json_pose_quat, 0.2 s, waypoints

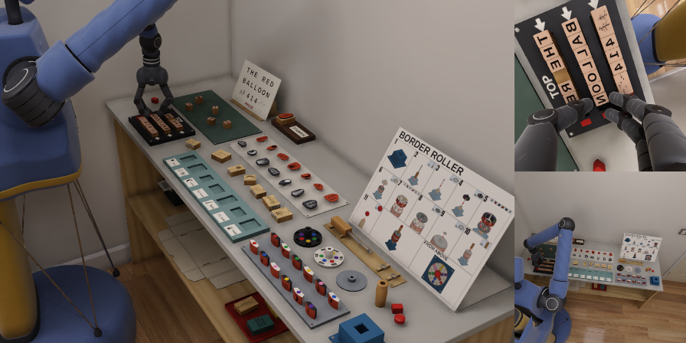R 455 190 38, -5 -4 -100, -97 24 4, 23, tips 0 -24 177, 15 24 178, -15 19 177. Base. Camera 147 -1937 1065, 27 81 -52, 95 -32 0
{"arm": {"position": [0.455, 0.190, 0.038], "rotation": [0.030, 0.615, -0.788, 0.001], "gripper": 0.023, "thumb": [0.000, -0.024, 0.177], "index": [0.015, 0.024, 0.178], "middle": [-0.015, 0.019, 0.177]}, "base": [0.000, 0.000, 0.000]}

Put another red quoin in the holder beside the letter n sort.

{"arm": {"gripper": 0.024, "index": [0.015, 0.022, 0.178], "middle": [-0.015, 0.021, 0.177]}}
